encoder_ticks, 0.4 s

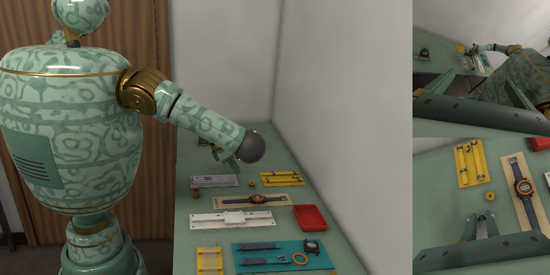R joints 27 63 -52 123 64 -116 -28, 378 -393 862, 26 -44 -86, -87 -49 -1, 19. L joints 36 64 -7 118 -68 94 -55, 350 212 1220, -12 -95 -30, -92 -1 39, 110. Torso joints 360. Base. Camera -622 -736 1499, 82 38 -43, 43 -90 0
2358,2768,1454,3447,2772,732,1732,19,2463,2773,1966,3386,1274,3123,1423,110,360,0,0,2048

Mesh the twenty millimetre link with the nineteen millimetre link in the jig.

2350,2644,1403,3512,2853,479,1962,16,2463,2773,1966,3386,1274,3122,1424,110,360,0,0,2048
